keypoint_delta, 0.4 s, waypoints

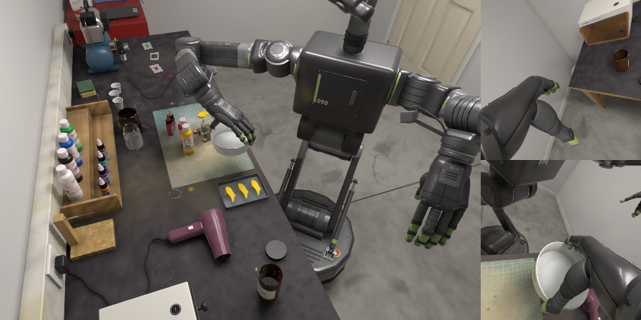R -17 688 783, 5 100 -2, 95 -6 -32, 96, tips 16 -23 117, 22 115 119, 5 115 121, -12 116 117, -28 106 101. L 371 556 386, 0 100 0, 44 0 90, 96, tips 15 12 123, 21 -106 124, 4 -106 125, -13 -107 122, -28 -104 102. Camera 856, 1 72 70, 100 -1 0

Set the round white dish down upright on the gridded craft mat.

R480546561495501481506500527t494511503i497478507m502490502r502488504l500500500 L500500501500499499500499499
